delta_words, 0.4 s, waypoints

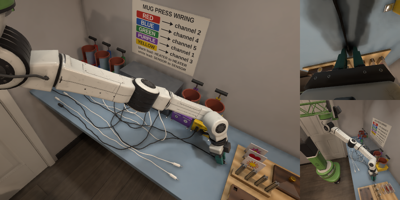R 388 718 381, 37 90 -21, 58 -5 82, 22. Base. Camera 736, 5 69 72, 100 -8 0

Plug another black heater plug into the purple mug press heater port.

R right 0 tipaway 0 close 22
